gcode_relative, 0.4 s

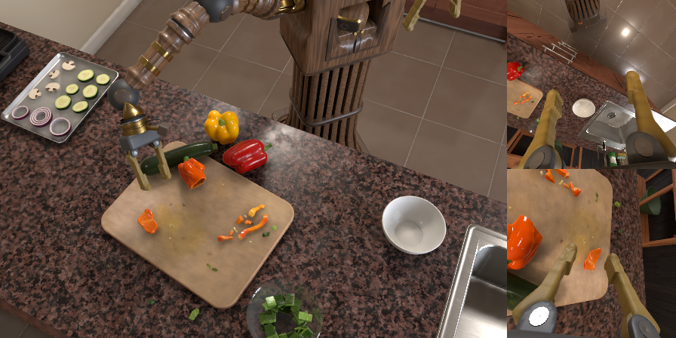R 469 -700 141, 69 4 -72, 43 -82 37, 46. L 433 -8 382, 0 0 -100, 0 100 0, 100. Camera 1108 -636 1123, -50 14 -85, 33 94 -3

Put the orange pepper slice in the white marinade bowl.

T1 G91 G1 X7.4 Y-27.9 Z-25.8 A12.9 B-3.0 C-11.2 S46.3
